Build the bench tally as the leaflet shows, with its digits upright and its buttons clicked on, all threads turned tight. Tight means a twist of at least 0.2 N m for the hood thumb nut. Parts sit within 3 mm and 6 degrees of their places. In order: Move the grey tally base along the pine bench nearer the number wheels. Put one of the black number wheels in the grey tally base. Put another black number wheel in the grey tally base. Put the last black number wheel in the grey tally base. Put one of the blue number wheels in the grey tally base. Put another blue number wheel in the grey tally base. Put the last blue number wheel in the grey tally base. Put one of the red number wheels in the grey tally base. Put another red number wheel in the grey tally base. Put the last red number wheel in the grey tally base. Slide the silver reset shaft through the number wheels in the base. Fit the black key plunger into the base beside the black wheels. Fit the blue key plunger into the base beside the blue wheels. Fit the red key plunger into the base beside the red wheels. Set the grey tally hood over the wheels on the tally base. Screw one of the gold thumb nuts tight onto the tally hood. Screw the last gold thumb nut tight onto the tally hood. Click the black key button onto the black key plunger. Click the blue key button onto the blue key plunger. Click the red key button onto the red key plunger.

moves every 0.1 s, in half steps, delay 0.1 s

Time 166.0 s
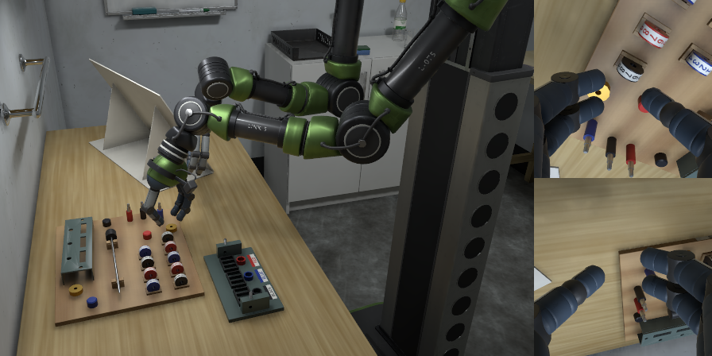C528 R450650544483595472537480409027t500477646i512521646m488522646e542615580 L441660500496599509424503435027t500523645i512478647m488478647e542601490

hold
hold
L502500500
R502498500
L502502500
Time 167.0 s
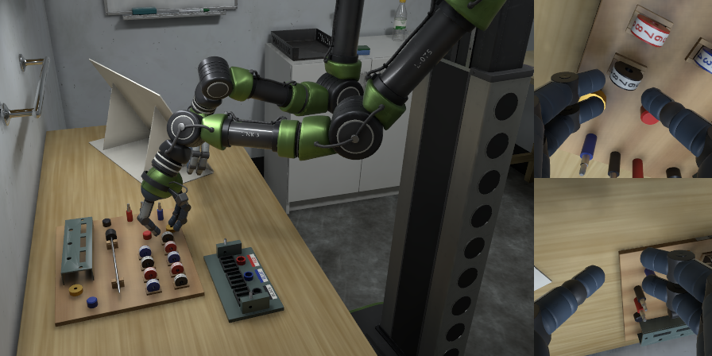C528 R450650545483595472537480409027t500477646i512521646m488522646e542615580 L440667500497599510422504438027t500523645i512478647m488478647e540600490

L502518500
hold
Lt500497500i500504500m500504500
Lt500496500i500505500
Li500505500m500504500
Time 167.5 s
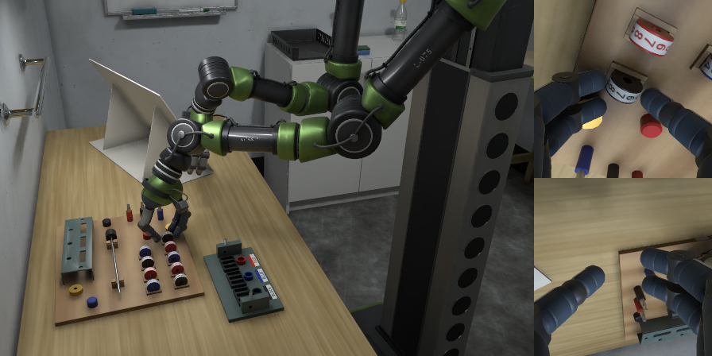C528 R450650544483595472537480409027t500477646i512521646m488522646e542615580 L440669500497599510422504438022t500521645i512481647m488482646e539600490

L502500500t500496500i500504500
Lt500499500i500502499m500501500
Lt500496498i500504498m500502499
Lt500493497i500507497m500504498
hold
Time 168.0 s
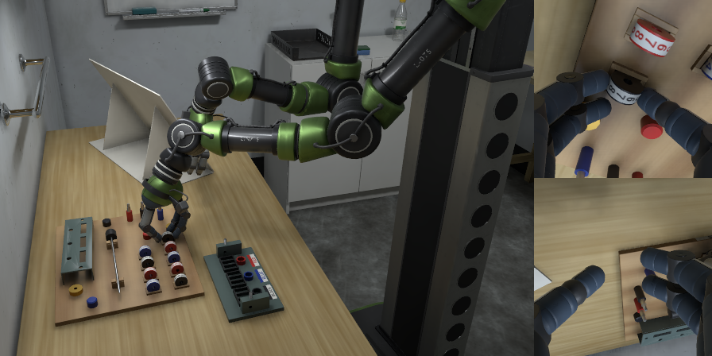C528 R450650545483595472537480409027t500477646i512521646m488522646e542615580 L440670500497599510422504438018t500518644i512482646m488485645e539600490

Li500508498m500503499
Lm500502500
hold
hold
hold
hold
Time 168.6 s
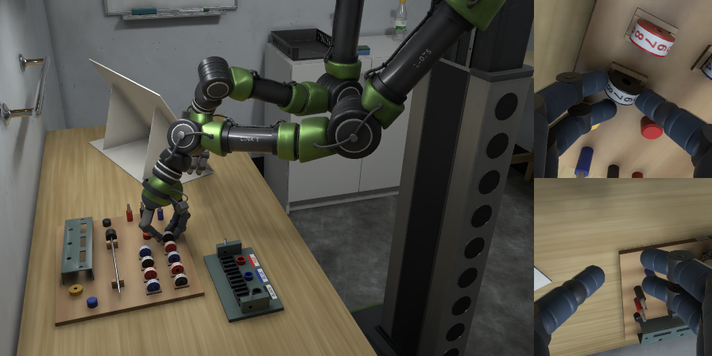C528 R450650545483595472537480409027t500477646i512521646m488522646e542615580 L440670500497599510422504438015t500517644i512481647m488489645e539600490

L504496497
L509480493498500498500
L519464481495500497500
L542452459491498495500
L565448435487498492500i500509497
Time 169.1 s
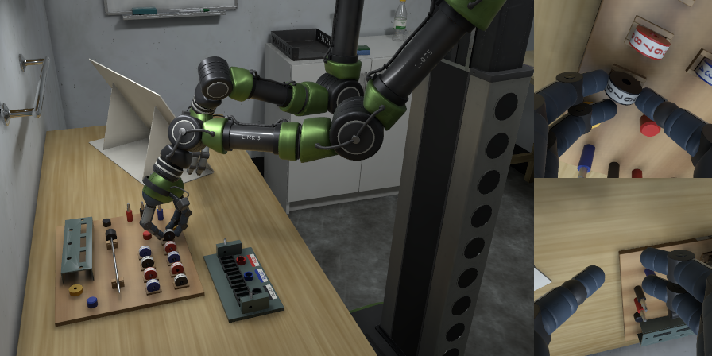C528 R450650545483595472537480409027t500477646i512521646m488522646e542615580 L442665497498600508422503438015t500517644i512481647m488489645e542601489

L584458416482498489500
L592468405480500487500
L598482400479500485500
L599490397479498485500
L601498397479498485500
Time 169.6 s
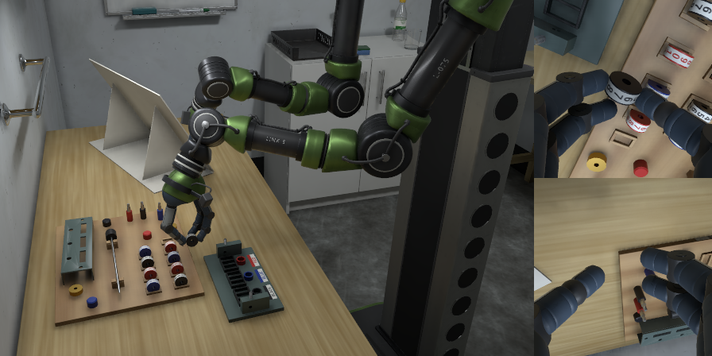C528 R450650544483595472537480409027t500477646i512521646m488522646e542615580 L460660479506600495423502437015t500517644i512481647m488489645e556608484

L600502399479498485500
L600506399479498485500
L596508402479498485500
L582510416482500487500
L565510435486500490500
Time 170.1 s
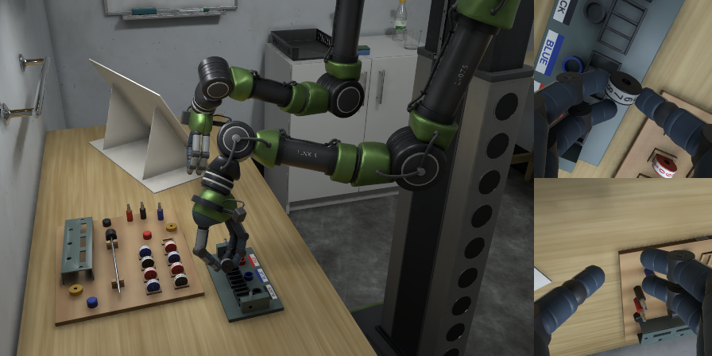C528 R450650544483595472537480409027t500477646i512521646m488522646e542615580 L479661459516597482423501436015t500517644i512481647m488489645e570613480

L542508459491500493500
L527506476
L513502490496500499500
hold
hold
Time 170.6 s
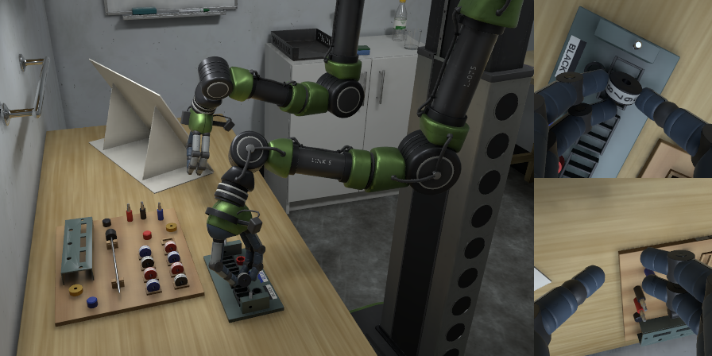C528 R450650544483595472537480409027t500477646i512521646m488522646e542615580 L485662453519596478423500436015t500517644i512481647m488489645e574613480

hold
L502508498
L503518493500498500500
L503524491t500495499i500510496
L503526493500498502500
L505526493500498502500
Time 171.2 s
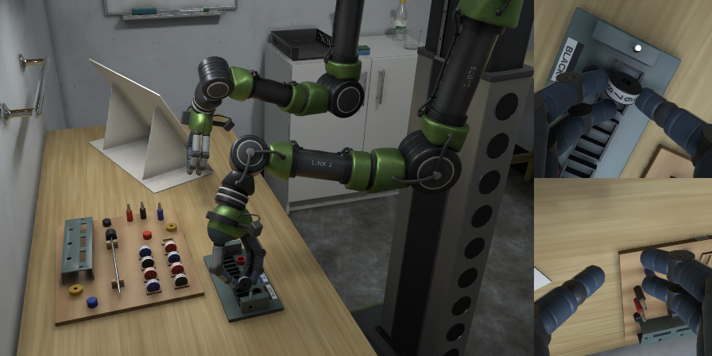C528 R450650544483595472537480409027t500477646i512521646m488522646e542615580 L485665452519596478424500435015t500518644i512482646m488489645e574613480

L505524495502498502500
L503516495515500506500
L502506498528500510500
L501498496539500514500
L503496495543500516500
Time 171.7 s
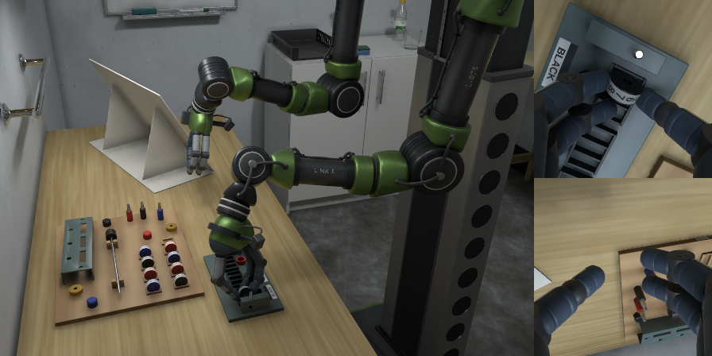C528 R450650544483595472537480409027t500477646i512521646m488522646e542615580 L485669451516598486424503435016t500518645i512482646m488489645e576614479

L505496493547500517500
L505498491549500519500
L506500489547500517500
L505502491543500518500
L505502493530500511500
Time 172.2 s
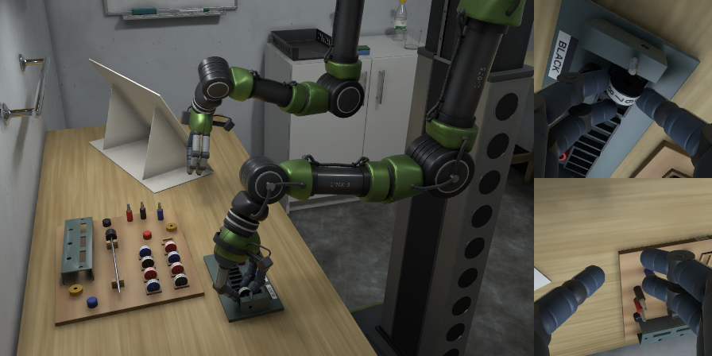C528 R450650544483595472537480409027t500477646i512521646m488522646e542615580 L485669450505598519423516438016t500518645i512482646m488489645e579614477

L503502495517500507500
hold
hold
hold
hold
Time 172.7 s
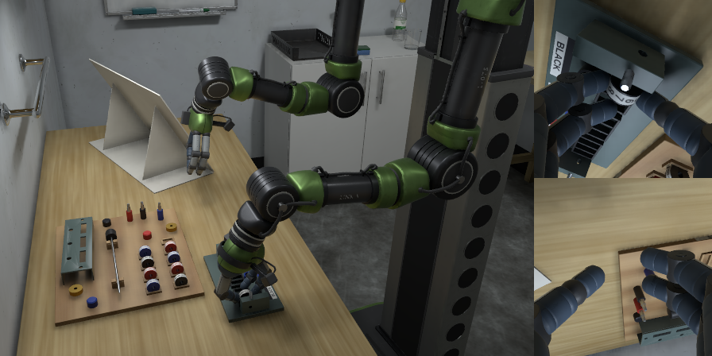C528 R450650544483595472537480409027t500477646i512521646m488522646e542615580 L486669450501596529422519440016t500518645i512482646m488489645e579614476

L502500502
Lt500495499i500506498
L502502502t500498500i500502500
Lt500501500i500499500m500499500
Lt500502500i500498500m500498500
hold
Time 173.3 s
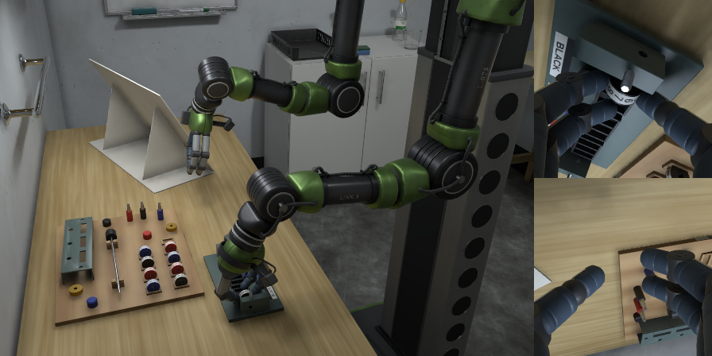C528 R450650544483595472537480409027t500477646i512521646m488522646e542615580 L486669450501596529422519440017t500519645i512481647m488488645e579614476

Lm500498500
Lt500501500
hold
L502498500
L502494500
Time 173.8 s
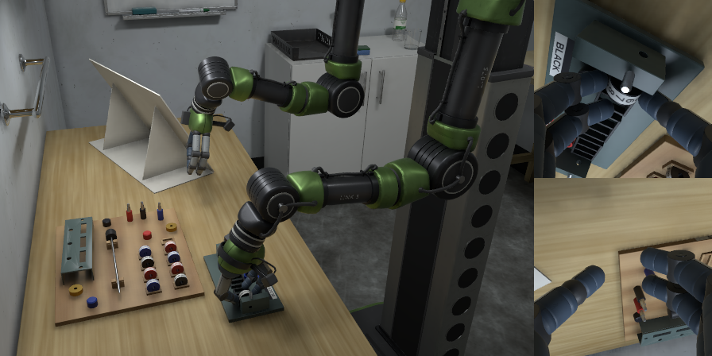C528 R450650544483595472537480409027t500477646i512521646m488522646e542615580 L486669450501596529422519440020t500521645i512480646m488486645e579614477

L500486502t500501500i500498500m500499500
L495470505i500499500
L481454511498500500500m500495501
L447446526494500501500m500494501
L412448544490500502500t500501500m500494501
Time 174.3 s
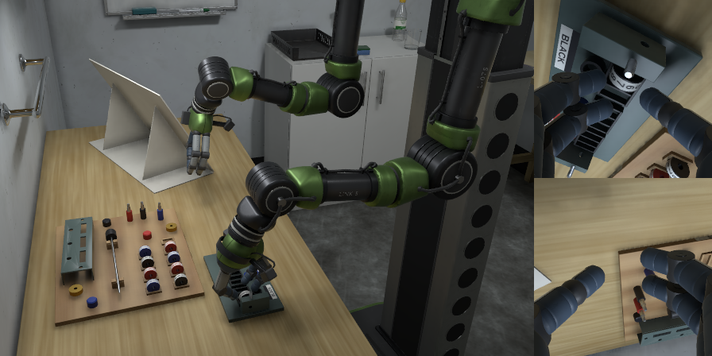C528 R450650544483595472537480409027t500477646i512521646m488522646e542615580 L484665451501596528423518440023t500522645i512479646m488484645e577614476

L384460561488500502500i500499500m500496501
L369474569486500504500
L362486574485500504500
L360492575485500504500
L362500574485500504500
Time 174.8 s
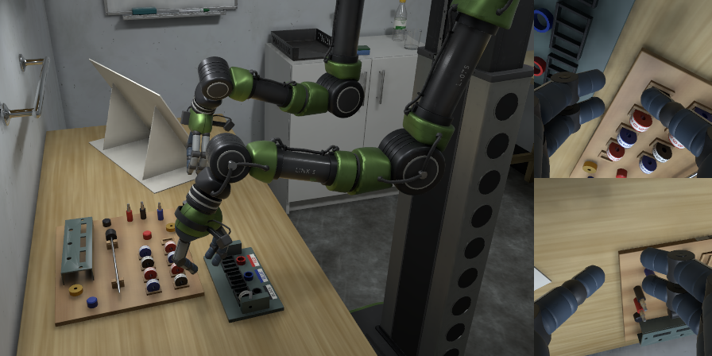C528 R450650544483595472537480409027t500477646i512521646m488522646e542615580 L463659461500598521422513438027t500522645i512478646m488479646e562610476

L365504572486502504500
L382508563488502504500
L405508551490502504500
L440506534493500505500
L471502519
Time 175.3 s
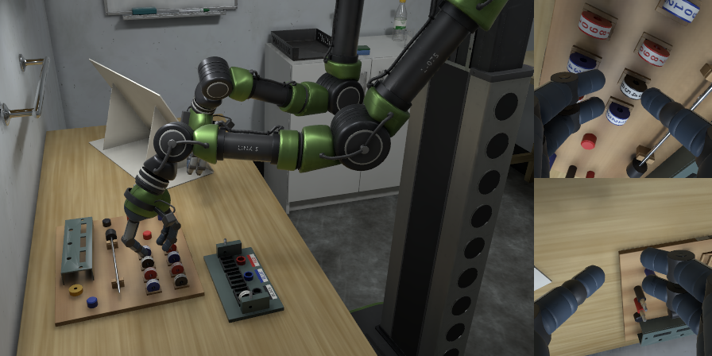C528 R450650544483595472537480409027t500477646i512521646m488522646e542615580 L435660475498599511422505438027t500522645i512478646m488479646e536598481

hold
hold
L502498500500500500500
hold
hold
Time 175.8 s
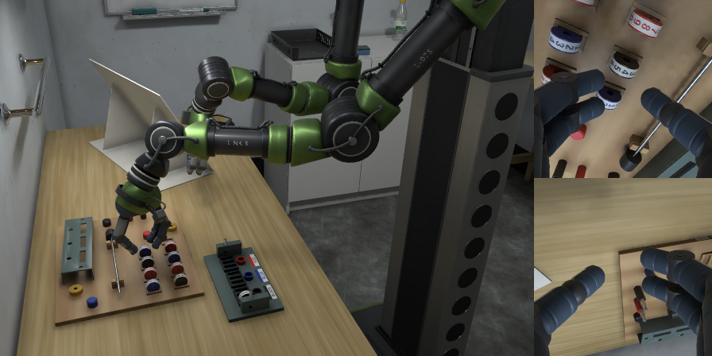C528 R450650544483595472537480409027t500477646i512521646m488522646e542615580 L433661476497599510422503438027t500522645i512478646m488479646e535597481

L502516500
L504534499500498500500
L504546499
L504548499
L504534501
